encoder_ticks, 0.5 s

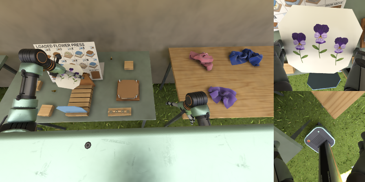R joints -22 14 121 13 -99 139, 300 -284 95, 0 -1 -100, -67 -74 1, 126, tips 0 -98 130, 12 96 133, -12 96 132. L joints 14 37 97 40 -94 83, 525 414 222, 25 -5 -97, -20 -98 0, 126, tips 0 88 138, 12 -86 139, -12 -86 139. Torso joints 862. Base. Camera 115 -1 803, 45 -1 -89, -3 -100 0
1803,2209,3425,2195,926,3631,126,0,-98,130,12,96,133,-12,96,132,2202,2467,3150,2500,974,2995,126,0,88,138,12,-86,139,-12,-86,139,862,0,0,2048

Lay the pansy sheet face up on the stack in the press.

1802,2227,3420,2215,934,3640,126,0,-97,130,12,97,132,-12,97,132,2203,2460,3159,2491,965,3000,126,0,76,144,12,-77,143,-12,-77,144,862,-3,-39,2067
